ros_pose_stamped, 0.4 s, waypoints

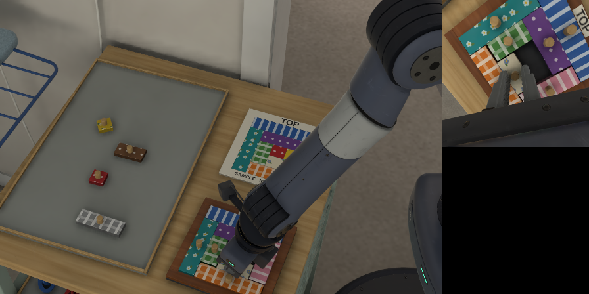R 491 42 33, 21 -16 -97, -63 -78 0, 20. Base. Camera 542 641 1060, -2 -64 -77, -100 2 1
pose: {position: {x: 0.4914, y: 0.0417, z: 0.0328}, orientation: {x: 0.935, y: -0.328, z: 0.125, w: 0.043}}
gripper: {position: 0.0198}
base: {forward: 0.0000, left: 0.0000, turn_left: 0.000}

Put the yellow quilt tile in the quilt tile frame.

pose: {position: {x: 0.4922, y: 0.0421, z: 0.0479}, orientation: {x: 0.935, y: -0.329, z: 0.125, w: 0.043}}
gripper: {position: 0.0203}
